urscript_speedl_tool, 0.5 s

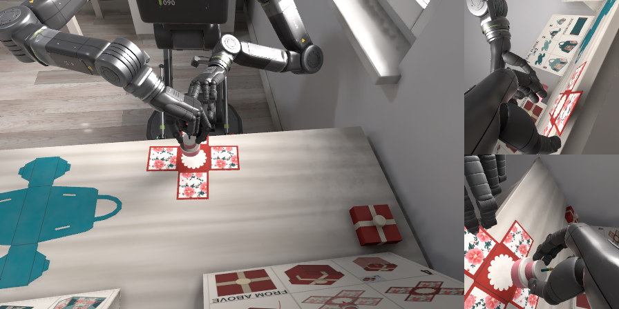R -72 547 411, 10 94 -32, 99 -8 8, 25, tips 14 26 124, 23 64 125, 6 67 125, -10 43 56, -22 42 51. L -50 601 533, 3 64 -77, 52 65 55, 60, tips 15 -8 125, 24 -82 125, 6 -83 126, -10 -41 66, -21 -39 60. Base. Camera 638, 5 83 55, 100 -6 0

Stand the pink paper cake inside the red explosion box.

speedl(in_tool([0.008, 0.004, 0.021, 0.00, 0.00, -0.01]), a=5) # right
rq_move(228) # right
set_thumb([0.000, 0.000, 0.000]) # right
set_index([0.000, 0.000, 0.000]) # right
set_middle([0.000, 0.000, 0.000]) # right
set_ring([0.000, 0.000, 0.000]) # right
set_little([0.000, 0.000, 0.000]) # right
speedl(in_tool([0.026, 0.015, -0.023, 0.24, -0.01, 0.14]), a=5) # left
rq_move(118) # left
set_thumb([0.000, -0.009, 0.000]) # left
set_index([0.000, 0.004, 0.000]) # left
set_middle([0.000, 0.004, 0.000]) # left
set_ring([0.000, 0.000, -0.002]) # left
set_little([0.000, 0.000, -0.002]) # left
set_base([0.000, 0.000, 0.000])
